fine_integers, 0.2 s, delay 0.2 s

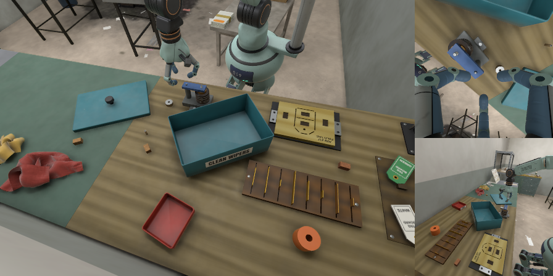R 467 -36 139, 0 0 -100, 60 -80 0, 51, tips 0 -34 135, 29 17 134, -29 17 134. Base. Camera 872 392 619, -42 -34 -84, -56 83 -6
46661,-3594,13878,29801,9911,-37,5125,0,-3367,13458,2924,1663,13448,-2920,1653,13438,0,0,0

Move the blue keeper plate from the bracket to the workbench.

43411,1121,12328,30962,5613,-61,5125,0,-3399,13388,2923,1668,13457,-2984,1701,13403,3,-1,0
